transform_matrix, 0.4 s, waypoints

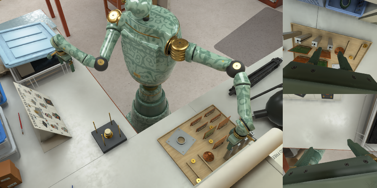R 408 -397 1042, 0 0 -100, 0 -100 0, 110. L 194 729 958, 0 0 -100, 96 -28 0, 53. Base. Camera 958 755 2142, -48 -42 -77, -64 77 -2
right matrix: 1.000 0.000 0.000 0.408 0.000 -1.000 0.000 -0.397 0.000 0.000 -1.000 1.042; gripper: 0.110
left matrix: 0.281 0.960 0.001 0.194 0.960 -0.281 -0.004 0.729 -0.004 0.002 -1.000 0.958; gripper: 0.053
base: 0.000 0.000 0.000

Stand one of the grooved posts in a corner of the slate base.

right matrix: 1.000 0.000 0.000 0.408 0.000 -1.000 0.000 -0.398 0.000 0.000 -1.000 1.041
left matrix: 0.281 0.960 -0.001 0.194 0.960 -0.281 0.002 0.730 0.002 -0.001 -1.000 0.947
